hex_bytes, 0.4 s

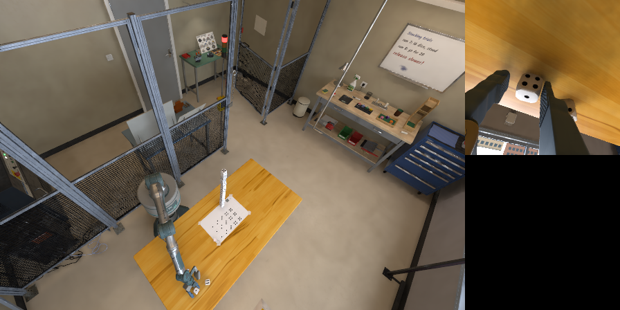R -140 1903 101, 40 89 -24, 51 1 86, 57. Base. Camera 1926, 6 79 61, 100 -8 0

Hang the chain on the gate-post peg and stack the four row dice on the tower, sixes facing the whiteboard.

8017FF7FB7FB7FB7FFA0D800800800
